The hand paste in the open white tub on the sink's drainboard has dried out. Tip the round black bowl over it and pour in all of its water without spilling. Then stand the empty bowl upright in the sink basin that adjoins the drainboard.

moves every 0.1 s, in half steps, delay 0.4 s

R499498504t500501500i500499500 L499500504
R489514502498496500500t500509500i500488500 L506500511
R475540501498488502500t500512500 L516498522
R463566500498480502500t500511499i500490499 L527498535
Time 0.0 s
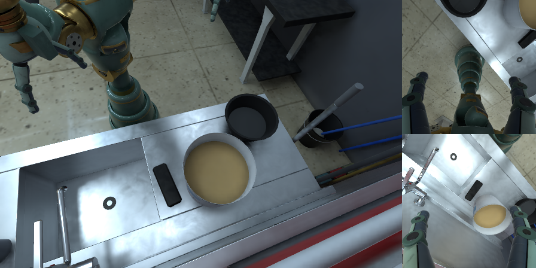C563 R451562302500600500543500590083t500451596i500549597e403545334 L518572378500600500457500410083t500550596i500451597e485548430

R457584499496472501500t500508499i500490499 L539500545
R457596501493468503500t500507500i500489500 L546500553
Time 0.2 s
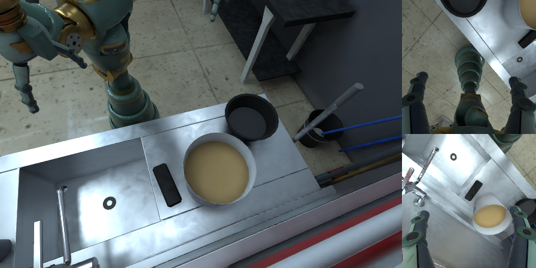C563 R450563302500600500542500591082t500453597i500546597e401545334 L519572379500600500457500410083t500550596i500451597e486549430

R460600504491466502500t500506500i500494500 L549500556
R469600510492466500500t500505500i500495500 L549500556
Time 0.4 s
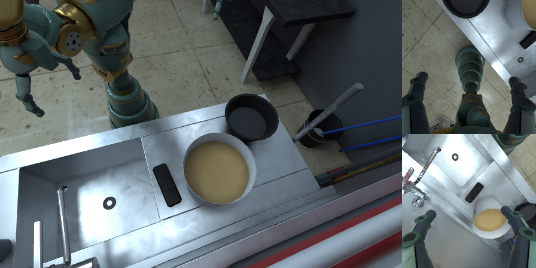C563 R446570301499600499535501594065t500462597i500537597e394548331 L522572382500600500457500410083t500550596i500451597e487549432

R477600513494464501500t500505500i500496500 L546500553
R486596515494462501500t500499500i500492499 L539498545
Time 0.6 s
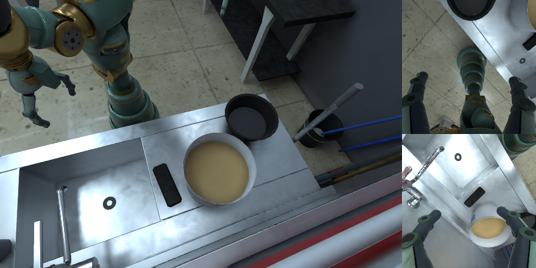C563 R442581301499600496524504597055t500466596i500531597e386554328 L527572388500600500457500410083t500550596i500451597e489550434

R496592520492462500500t500514498i500472492 L531498535
R503588523492464498500t500503500i500499500 L517500524
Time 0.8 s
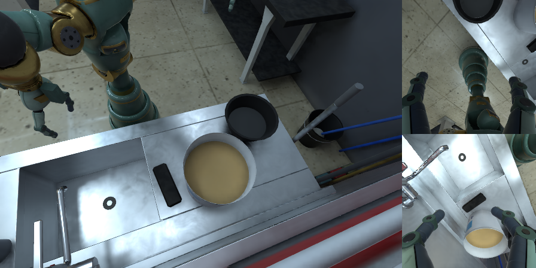C563 R438593301499600493511507599048t500470596i500529597e380562326 L533572394500600500457500410083t500550596i500451597e492552437

R512584527492464498500t500506500i500497500 L505500513
R522578531492464498500t500496501i500514503
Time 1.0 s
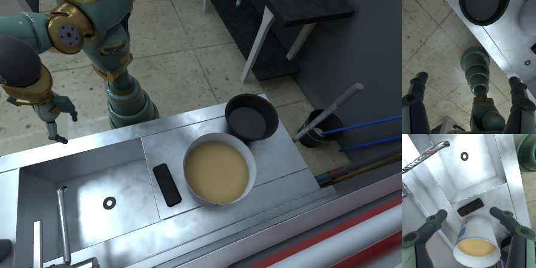C563 R437606303501599490492510599041t500471596i500523596e376569323 L538572399500600500457500410083t500550596i500451597e493553437

R531574535492464498500
R542570540493462496500i500507501
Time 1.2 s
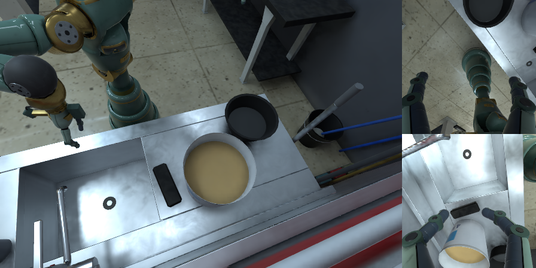C563 R437614304503599488482512598022t500478596i500511594e374573322 L540572401500600500457500410083t500550596i500451597e494554437

R552566544495462497500
R560560546495464497500
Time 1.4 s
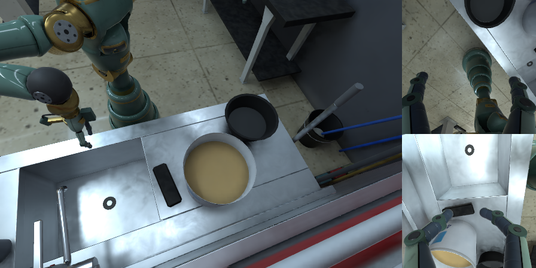C563 R440623308505599485468515594030t500477596i500518596e375576321 L540572401500600500457500410083t500550596i500451597e494554437

R565554547493466494500e574682471
R573550549493468494500e589666495
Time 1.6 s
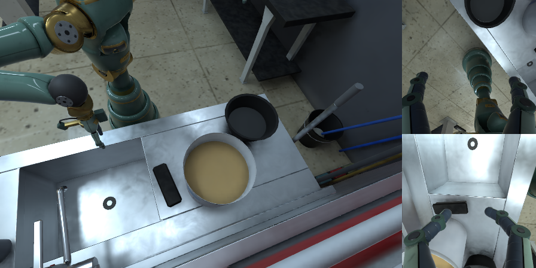C563 R445631312508598484455518587038t500475597i500524597e378581317 L540572401500600500457500410083t500550596i500451597e494554437

R583544553495468495500
R586538556495468495500e599584516
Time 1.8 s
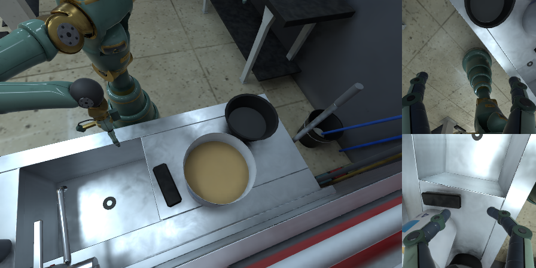C563 R451638317512598483443520580039t500475597i500525597e384596312 L540572401500600500457500410083t500550596i500451597e494554437

R588534558495468495500e595554517
R588528556497470495500
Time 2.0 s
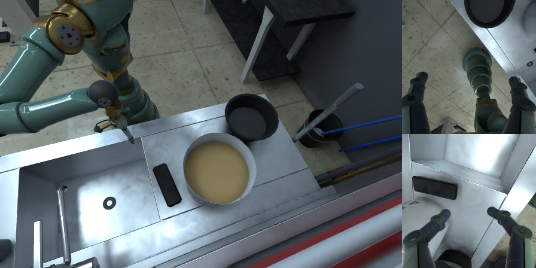C563 R459644322516597483434524571039t500475597i500525597e394615311 L540572401500600500457500410083t500550596i500451597e494554437

R588524554497472495500
R591522553497474495500
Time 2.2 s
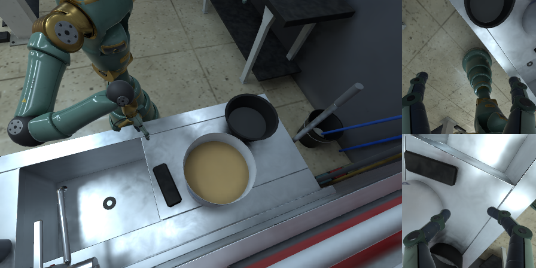C563 R469649328520597483426526562039t500475597i500525597e404624313 L540572401500600500457500410083t500550596i500451597e494554438

R593518553497474495500
R593516553497476493500
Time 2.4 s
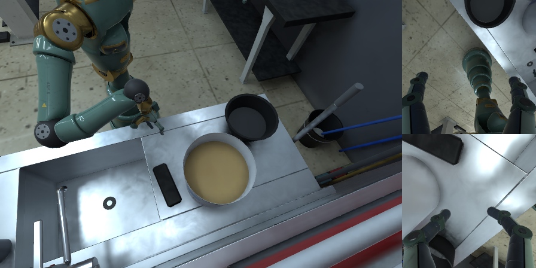C563 R479652334523596485420528553039t500475597i500525597e415629315 L540572401500600500457500410083t500550596i500451597e494554438

R593514553497478493500
R593510551499478496500
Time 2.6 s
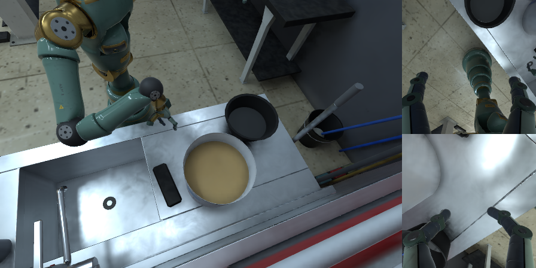C563 R490655340526596486415530544039t500475597i500525597e424633319 L540572401500600500457500410083t500550596i500451597e494554438

R593508551499478496500
R593508551499478496500
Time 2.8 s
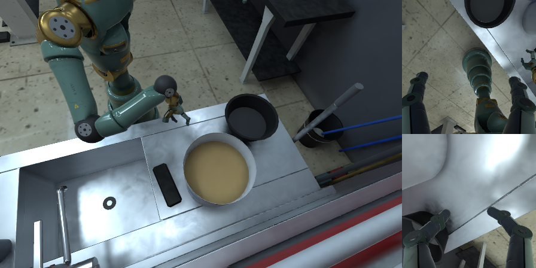C563 R500657345530595488412532536039t500475597i500525597e434634324 L540572401500600500457500410083t500550596i500451597e494554438

R593506551499480496500
R586502546499482496500
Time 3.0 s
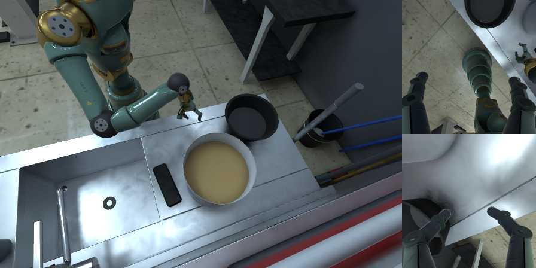C563 R511658351532594490410533528039t500475597i500525597e443634329 L540572401500600500457500410083t500550596i500451597e494554438

R573500539499484496500
R549500527499490496500
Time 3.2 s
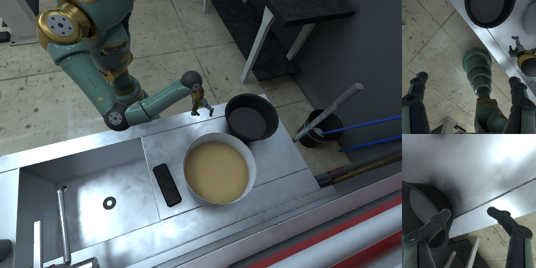C563 R522659357534594493408535520039t500475597i500525597e451633335 L540572401500600500457500410083t500550596i500451597e494554438

R518500512
R500498502
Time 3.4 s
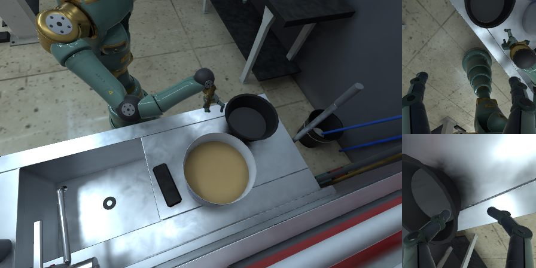C563 R532660362536593495408536513039t500475597i500525597e458630342 L540572402500600500457500410083t500550596i500451597e494554438

hold
hold
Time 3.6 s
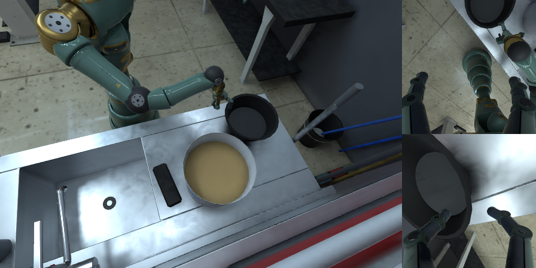C563 R538660366537593496408537509039t500475597i500525597e463627347 L540572402500600500457500410083t500550596i500451597e494554438

hold
hold
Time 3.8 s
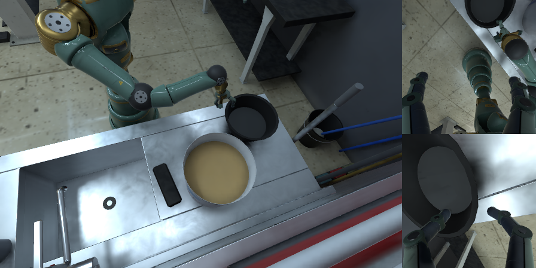C563 R539660366537593496408538509039t500475597i500525597e463627348 L540572402500600500457500410083t500550596i500451597e494554438

L491500502
hold
R496496501
hold
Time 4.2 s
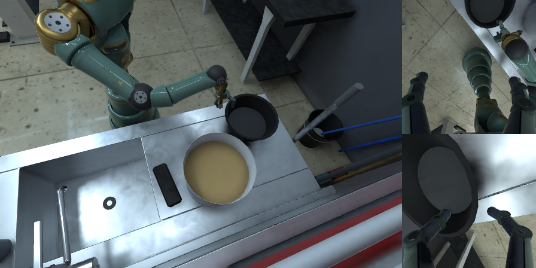C563 R539660366537593496408538509039t500475597i500525597e463627348 L540572402500600500457500410083t500550596i500451597e494554438

R496498499
R498500500
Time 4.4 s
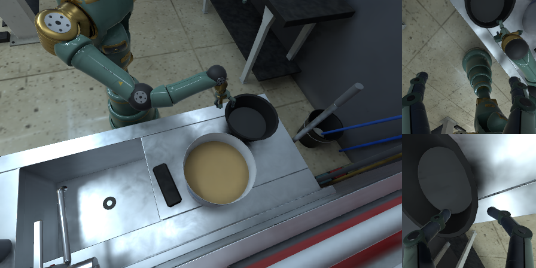C563 R539660366537593496408538509039t500475597i500525597e463627348 L540572402500600500457500410083t500550596i500451597e494553439

R504506501500498500500
R510516500
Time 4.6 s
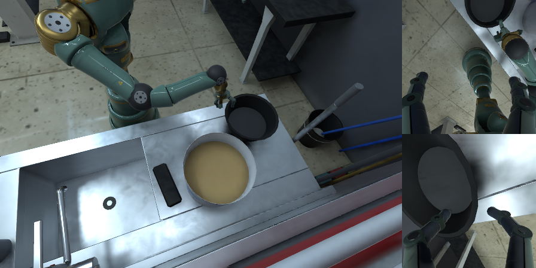C563 R539660366537593496408538509039t500475597i500525597e463627347 L540572402500600500457500410083t500550596i500451597e494553439

R510532500
R506544499t500501500i500499500
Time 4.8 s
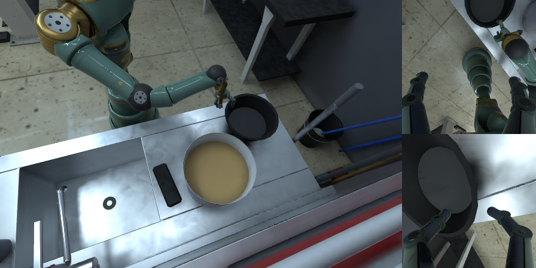C563 R539660366537593496408538509039t500475597i500525597e463627347 L540572402500600500457500410083t500550596i500451597e494553439

R506550499t500507499i500491498
R508552500t500504500i500496500
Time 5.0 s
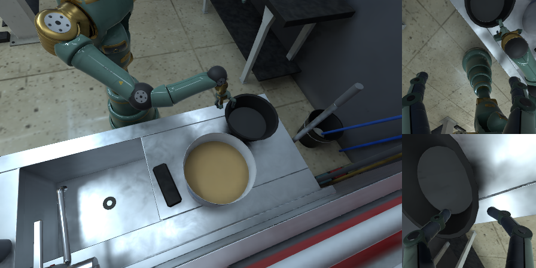C563 R540662366537593496408537508039t500475597i500525597e464627349 L540572402500600500457500410083t500550596i500451597e494553439

R511548498t500506499i500492499
R513544499t500516495i500478492
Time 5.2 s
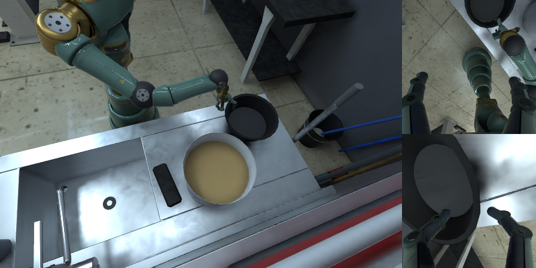C563 R541667366537593496408537508039t500475597i500525597e464628351 L540572402500600500457500410083t500550596i500451597e494553439

R510534500t500504499i500494499
R506524499t500515495i500480492
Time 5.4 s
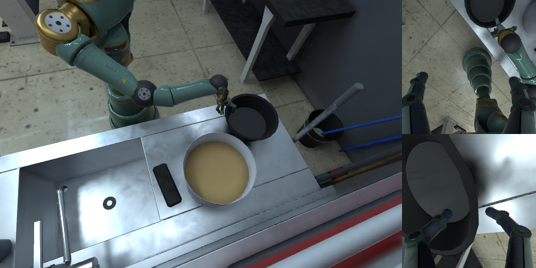C563 R543673366537593496408537508030t500479596i500520596e465629354 L540572402500600500457500410083t500550596i500451597e494553439

Rt500494503i500510504
R496500499i500511504
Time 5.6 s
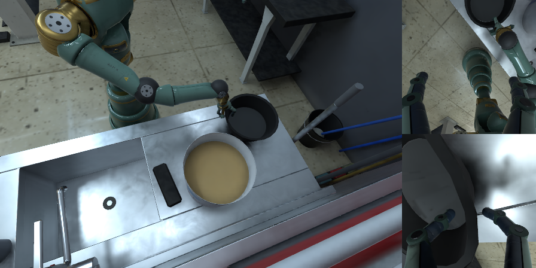C563 R544679366537593496408537508019t500484595i500514595e466629358 L540572402500600500457500410083t500550596i500451597e494553439

Ri500517505
R494498501t500503501i500499502
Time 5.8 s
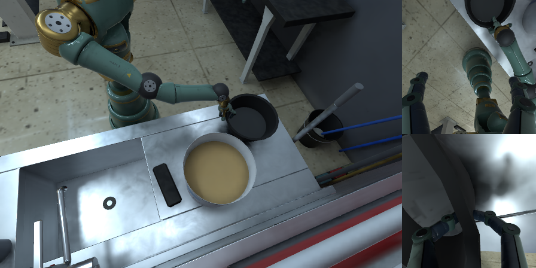C563 R546682366537593496408537508008t500489594i500508593e468628362 L540572402500600500457500410083t500550596i500451597e494553439

Rt500505500i500495500
Rt500506500i500493499
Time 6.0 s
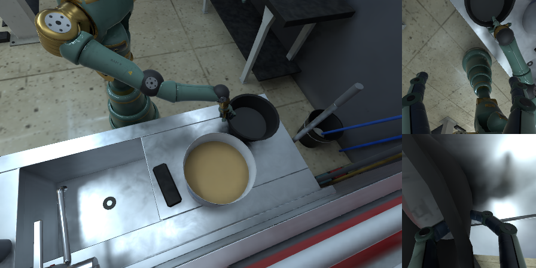C563 R546682365537593496408537508014t500487596i500511596e468627362 L540572402500600500457500410083t500550596i500451597e494553439

Rt500506500i500493499
Rt500505500i500494500
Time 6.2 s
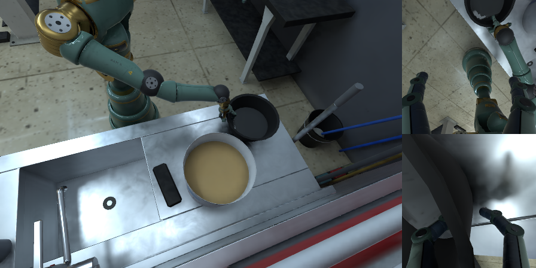C563 R546682365537593496408537508022t500485597i500518598e468627362 L540572402500600500457500410083t500550596i500451597e494553439

Rt500506500i500494500
Rt500503500i500494500
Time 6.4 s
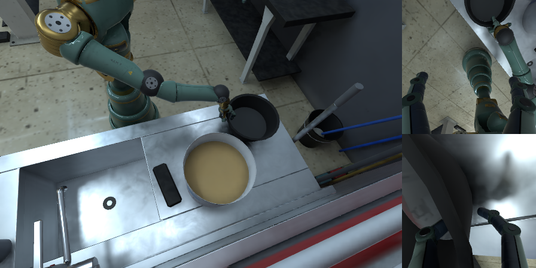C563 R546682365537593496408537508012t500489597i500512597e468627362 L540572402500600500457500410083t500550596i500451597e494553439

Rt500502499i500495499
Rt500510495i500487493
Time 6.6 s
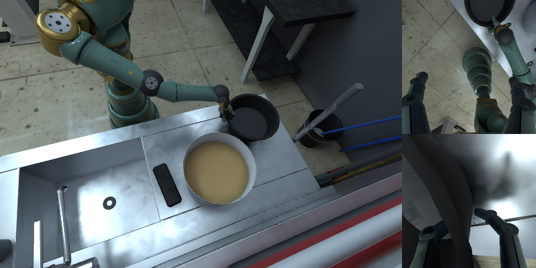C563 R546682365537593496408537508006t500492597i500509597e468627362 L540572402500600500457500410083t500550596i500451597e494553439

Rt500521486i500474479
Rt500529475i500467463
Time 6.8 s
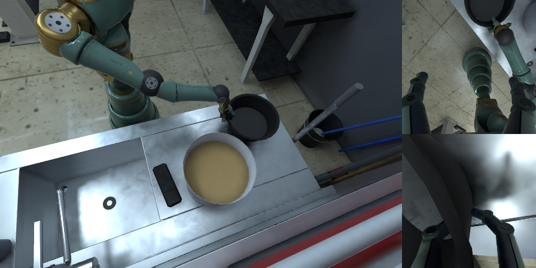C563 R546682365537593496408538508002t500493597i500506597e468627362 L540572402500600500457500410083t500550596i500451597e494553439

Rt500529473i500467460
Rt500529473i500466460
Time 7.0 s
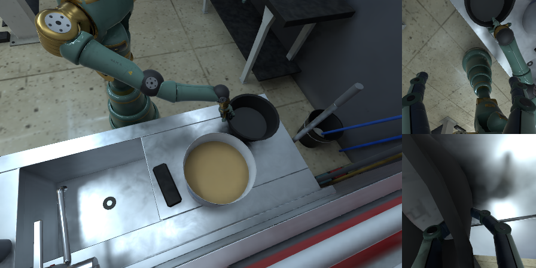C563 R546682365537593496408537508000t500493597i500504597e468627362 L540572402500600500457500410083t500550596i500451597e494553439

Rt500530471i500466456
Ri500465455
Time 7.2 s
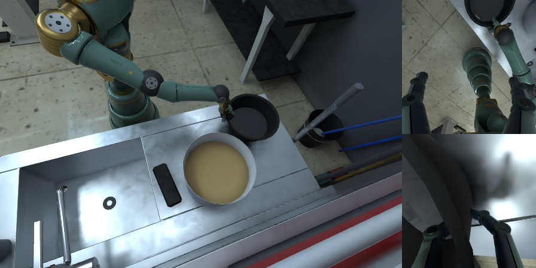C563 R546683365537593496408537508000t500495596i500503596e468627362 L540572402500600500457500410083t500550596i500451597e494553439

R494494501
R492492500
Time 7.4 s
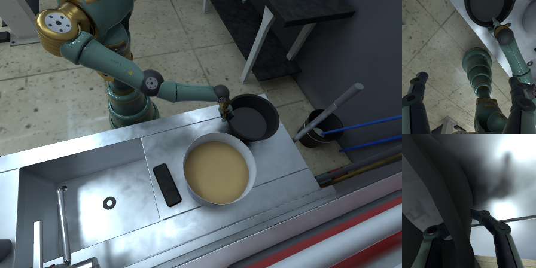C563 R546683365537593496408537508000t500496596i500503596e468627362 L540572402500600500457500410083t500550596i500451597e494553439

hold
hold
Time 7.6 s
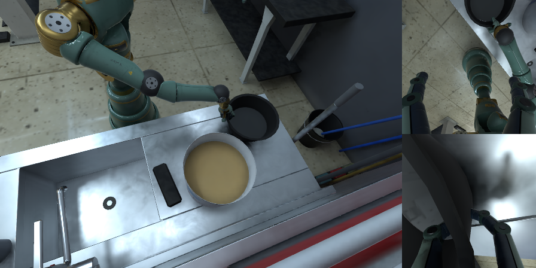C563 R546683365537593496408537508000t500496596i500503596e468627362 L540572402500600500457500410083t500550596i500451597e494553439

hold
R496484501501500496500
